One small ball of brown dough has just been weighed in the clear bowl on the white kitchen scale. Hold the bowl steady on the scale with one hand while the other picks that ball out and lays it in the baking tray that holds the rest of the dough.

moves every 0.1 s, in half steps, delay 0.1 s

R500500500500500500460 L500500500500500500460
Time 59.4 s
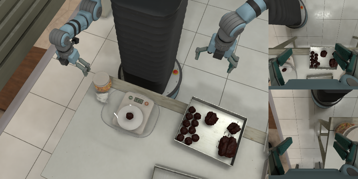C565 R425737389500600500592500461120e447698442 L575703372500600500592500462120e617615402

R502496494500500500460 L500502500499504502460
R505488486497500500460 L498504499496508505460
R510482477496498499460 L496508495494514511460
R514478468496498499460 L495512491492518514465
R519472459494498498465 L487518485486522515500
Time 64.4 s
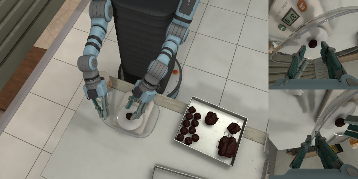C565 R463734331519577439596474496012e462684425 L492737334456580460553487416048e542703411

L492522494
L495512496
hold
hold
hold
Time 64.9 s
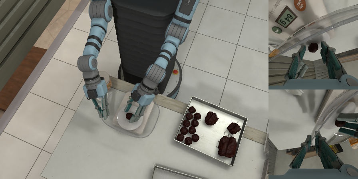C565 R463734331519577439596474496012e462684425 L491740333456580459554487417048e541703411

L500500500500500500475
hold
hold
hold
hold
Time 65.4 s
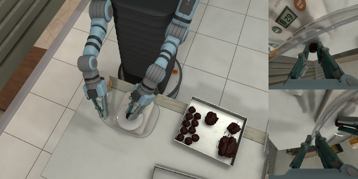C565 R463734331519577439596474496012e462684425 L491740333456580459554487417023e541703411

hold
hold
hold
L500498500
L502488501
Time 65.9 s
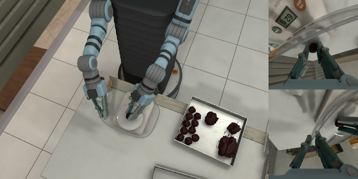C565 R463734331519577439596474496012e462684425 L491740333456580459554487417023e541703411

L502476501
L502458501
L504442498
L516426495
L533422490
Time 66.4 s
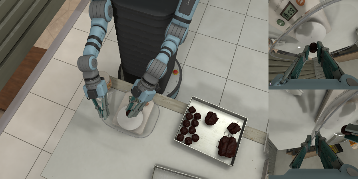C565 R463734331519577439596474496012e462684425 L493727333456580459554487417023e541702409

L561438484499498502500
L584458476
L599484473
L604498474500500503500
L605504475
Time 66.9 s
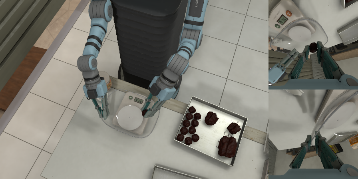C565 R463734331519577439596474496012e462684425 L515718327455579458555487417023e561700401

L604504474499498502500
L604504474
L602504475498498499500
L602506475498498499500
L601508474497498500500
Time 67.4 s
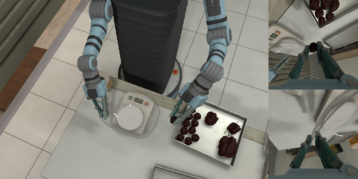C565 R463734331519577439596474496012e462684425 L543720320455578457556487418023e587693399

L597518476
L594528476497496500500
L581534479
L571540484
L555544487498498499500
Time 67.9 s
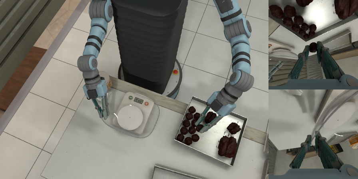C565 R463734331519577439596474496012e462684425 L566727315454577455557487419023e599687400

L544546489
L532540492
L522530494
L511518499
L502508501
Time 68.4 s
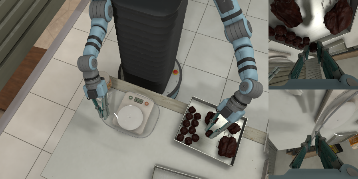C565 R463734331519577439596474496012e462684425 L575736312454576454558487419023e598686398

hold
hold
hold
hold
L500514500
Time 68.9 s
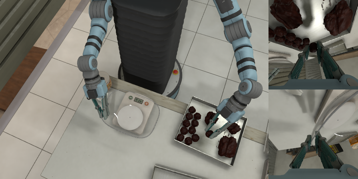C565 R463734331519577439596474496012e462684425 L574736313455577454558486420023e598686399

L500528500
L500538500
L500540500
L500538500
L500532500
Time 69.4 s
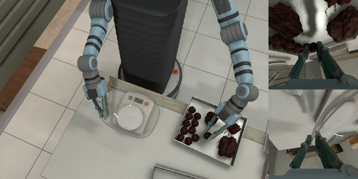C565 R463734331519577439596474496012e462684425 L574746313454576455558487419023e593688397

L500524500
L502514501
L500506500
L500502500
hold
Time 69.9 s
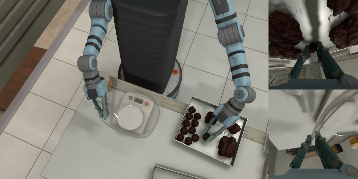C565 R463734331519577439596474496012e462684425 L574750313455577454558486420023e591688395

hold
L500500500500500500513
hold
hold
hold
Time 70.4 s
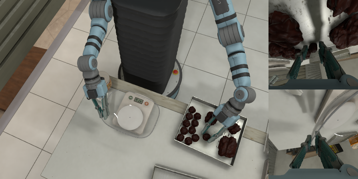C565 R463734331519577439596474496012e462684425 L574750313455577454558486420036e591688395

hold
hold
L502490501
L505474506
L511454511
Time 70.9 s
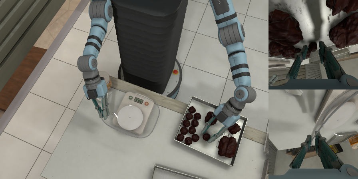C565 R463734331519577439596474496012e462684425 L575747313455577454558486420036e593688397

L515436517
L518422519
L520420523
L520426523
L517434521
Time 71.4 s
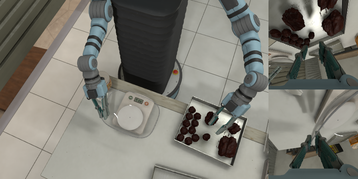C565 R463734331519577439596474496012e462684425 L580728318456577454558485420036e609682405

L515444517
L512456514
L508470509
L505486504
hold
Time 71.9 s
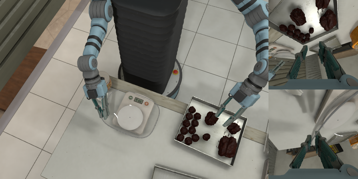C565 R463734331519577439596474496012e462684425 L583718321455577454558486420036e616675407

hold
hold
R499500502500500500524
hold
hold
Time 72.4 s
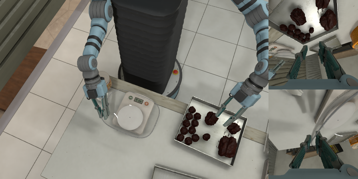C565 R463734331519577439596474496029e462684425 L583718321455577454558486420036e616675407

hold
hold
hold
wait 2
R499492502
R495480506
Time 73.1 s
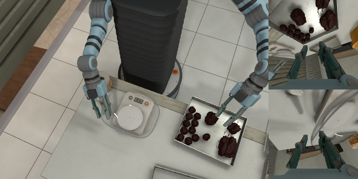C565 R462734331519577439596474496036e462684425 L583718321455577454558486420036e616675407

R491466511
R488454516
R485446519
R484440521
R485444519
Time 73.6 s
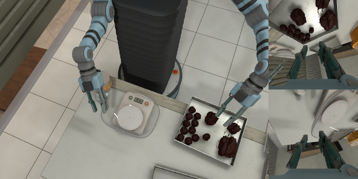C565 R459721336518577439596474496036e463688428 L583718321455577454558486420036e616675407

R486450515
R489458511
R490466510
R494476508
R498488503
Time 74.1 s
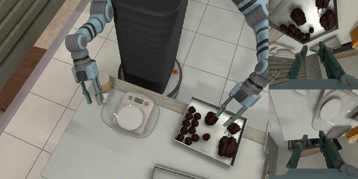C565 R456710339518577439596474496036e462687428 L583718321455577454558486420036e616675407

hold
hold
hold
hold
hold
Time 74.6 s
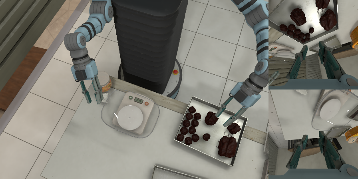C565 R456710339519577439596474496036e461687428 L583718321455577454558486420036e616675407

hold
hold
hold
hold
hold
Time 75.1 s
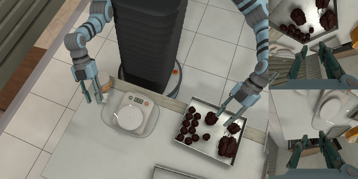C565 R456710339519577439596474496036e461687428 L583718321455577454558486420036e616675407

done
